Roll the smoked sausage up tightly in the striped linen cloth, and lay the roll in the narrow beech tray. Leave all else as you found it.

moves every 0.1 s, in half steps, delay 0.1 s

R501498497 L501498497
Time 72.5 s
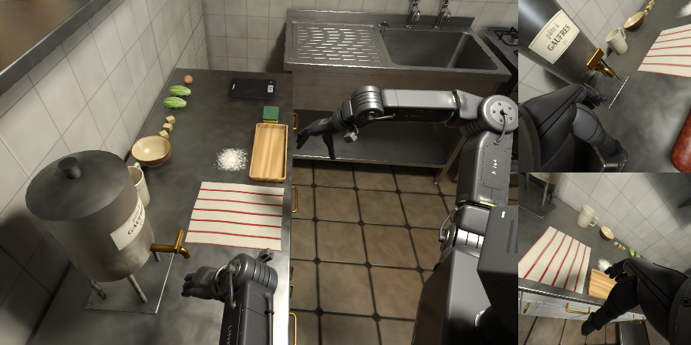C546 R543652425500600500411500546081t513490603i518589604m503590605r489590602l476588586e640615412 L480669330500600500589500454080t513510603i518411604m503410605r489410602l476412586e504615243

B500498501
B501492504
B501484507
B502476511
R506502506 B503469515
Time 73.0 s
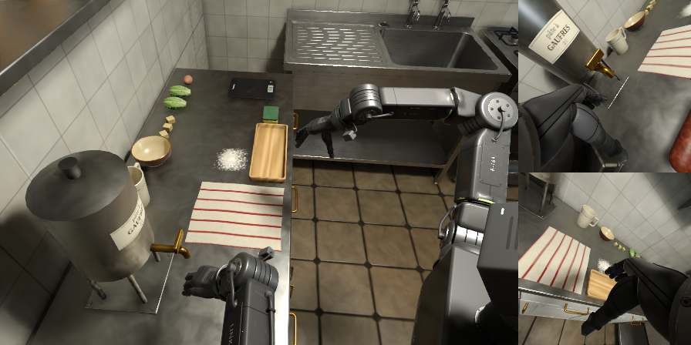C546 R543652428501600500410500544081t513490603i518589604m503590605r489590602l476588586e639614417 L481669332500600500590500456080t513510603i518411604m503410605r489410602l476412586e507615246

B504461518
B505454521
B506448524
B506444527
B506439529
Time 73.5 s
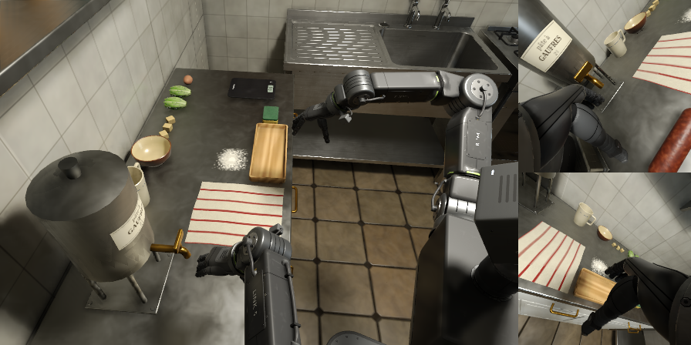C546 R541652445500600500407500537081t513490603i518589604m503590605r489590602l476588586e638615442 L487669344500600500593500463080t513510603i518411604m503410605r489410602l476412586e519615261

B507435530
B508433531
B508432532
B508431533
B508431533
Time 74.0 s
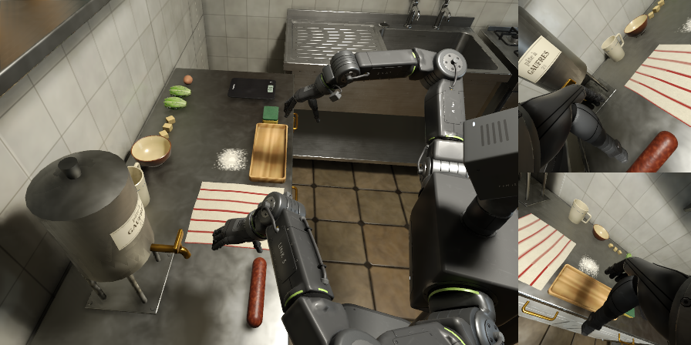C546 R536652469500600500404500526081t513490603i518589604m503590605r489590602l476588586e632615476 L493669363500600500597500474080t513510603i518411604m503410605r489410602l476412586e535615283

B508433532
B507435530
B506438529
L502500496 B506443527
B506448524
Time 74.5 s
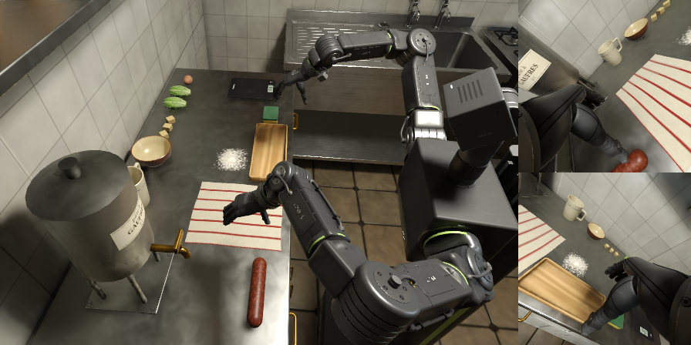C546 R528653491500600500401500516081t513490603i518589604m503590605r489590602l476588586e624615508 L498668381500600500599500484080t513510603i518411604m503410605r489410602l476412586e548615306

B505454521
B504461519
B503468515
B502475511
B502483508
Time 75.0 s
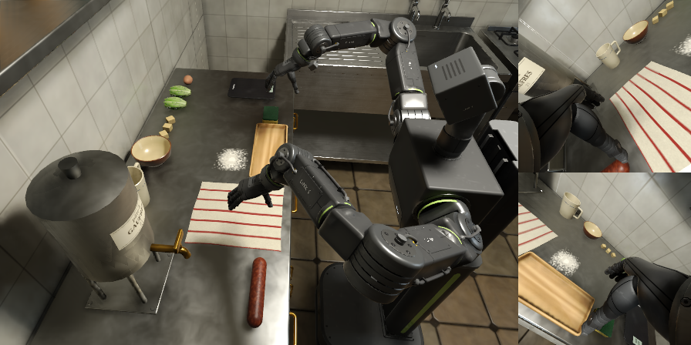C546 R523653503500600500401500510081t513490603i518589604m503590605r489590602l476588586e618614524 L499669391500600500599500490080t513510603i518411604m503410605r489410602l476412586e553615318

hold
hold
hold
hold
hold
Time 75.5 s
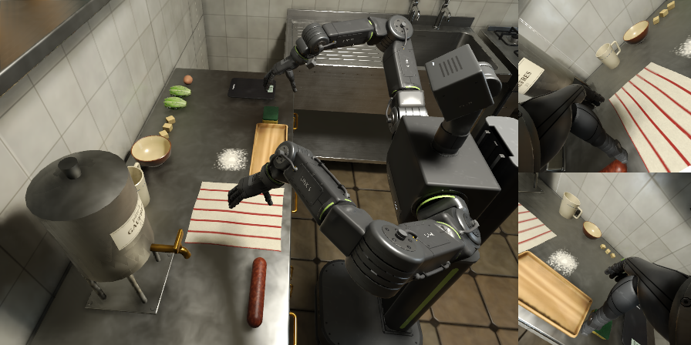C546 R522652504500600500400500509081t513490603i518589604m503590605r489590602l476588586e616614528 L499669392500600500600500491080t513510603i518411604m503410605r489410602l476412586e554615321

hold
hold
hold
hold
L504506472r500503500l500502501
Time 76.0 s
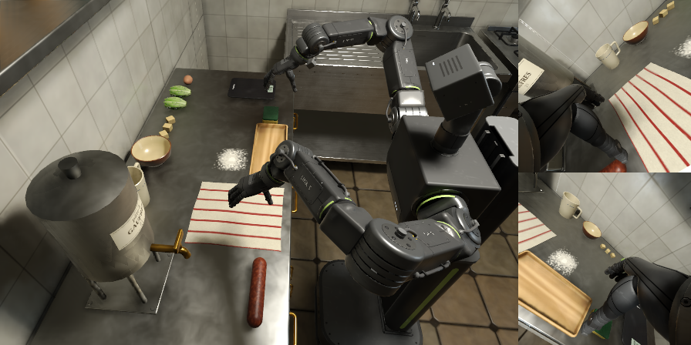C546 R522652505500600500400500509081t513490603i518589604m503590605r489590602l476588586e616615529 L499669393500600500600500491080t513510603i518411604m503410605r489410602l476412586e554615321

L507514445t500492502i500504501m500502500
L509524409t500498501i500502501r500502500l500501500
L511530382t500490503i500506502m500505501l500500501e550540408
L513536365t500502500i500499500m500501500e563550398
L513538357500498500500i500499500e573556396
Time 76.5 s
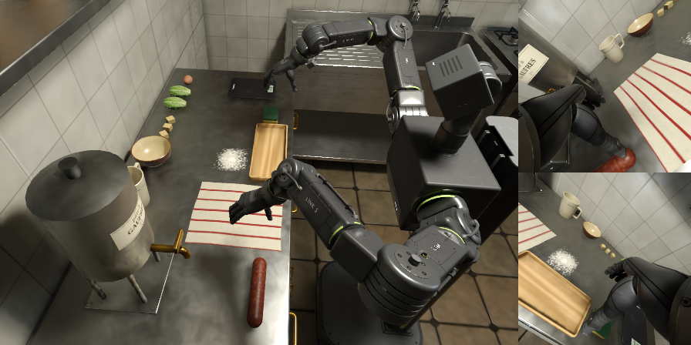C546 R522652505500600500400500509081t513490603i518589604m503590605r489590602l476588586e616615529 L500673377500600500600500491076t513503605i518415606m503414606r490413602l476414587e561621308

L515544356e576566404
L514550362500498500500e578572412
L512570383
L512590410e547578449
L509600444
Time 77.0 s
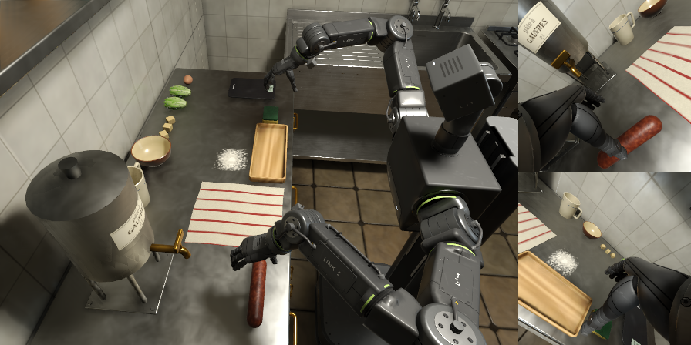C546 R522652504500600500400500509081t513490603i518589604m503590605r489590602l476588586e616615529 L502682354500600501600500492080t513508604i518413605m503413605r490413602l477416588e573632294

L506596471
L503568489
hold
hold
hold
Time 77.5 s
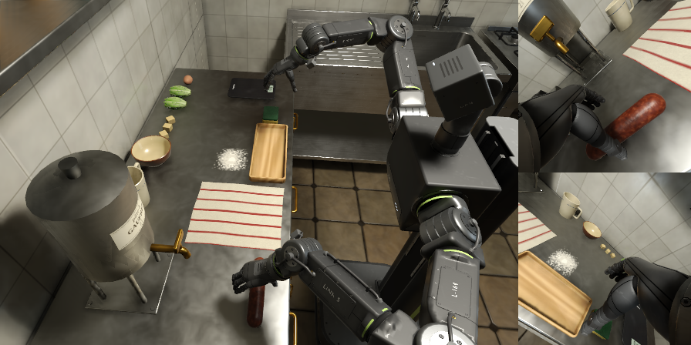C546 R522652504500600500400500509081t513490603i518589604m503590605r489590602l476588586e616615529 L503697349500600500600500492080t513508604i518413605m503413605r490413602l477416588e576641290

hold
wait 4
L504498500
hold
hold
L502498499
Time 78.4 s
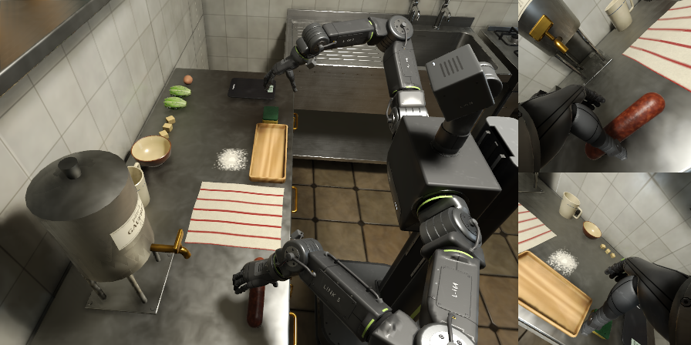C546 R522652504500600500400500509081t513490603i518589604m503590605r489590602l476588586e616615529 L503697349500600500600500492080t513508604i518413605m503413605r490413602l477416588e576641290

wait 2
R503500501
R506502506498502501500
R510504517497506502500
R517510529494512501500e519516509
R524518544492518502500e530522512
R531528552488522503500e537532515
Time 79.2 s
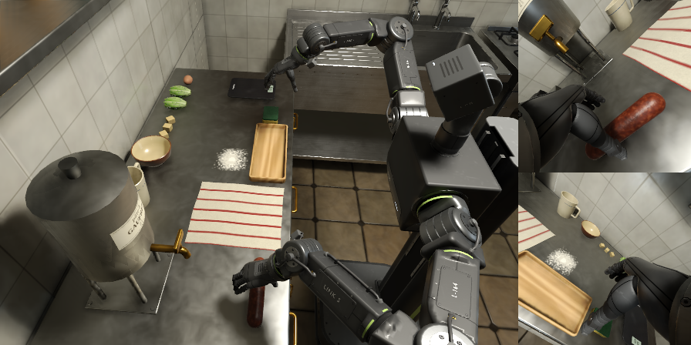C546 R523653506500600498401500512081t513490603i518589604m503590605r489590602l476588586e617616530 L503697349500600500600500492080t513508604i518413605m503413605r490413602l477416588e576641290

R534538557485526502500e540546521
R535550556479528501500e540560525
R533564548475528501500
R528578532472526500500e530584527
R519588509469522499500e517594525
